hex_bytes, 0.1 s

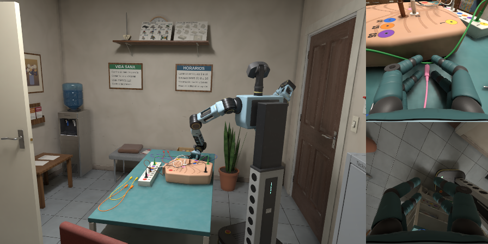R 731 502 2130, 10 99 2, 36 -2 -93, 24, tips 18 -20 131, 19 20 131, -19 20 131, -19 -20 131. L 73 666 1746, -45 43 -79, -87 0 50, 15, tips 19 15 131, 19 -16 131, -19 -17 131, -19 16 131. Base. Camera 693, 0 19 98, 100 -2 0

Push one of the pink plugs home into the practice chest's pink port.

800800800800800800CAC800800800800800800800800800800800800800800800800800800EDC800800800800800800800800800800800800800800800
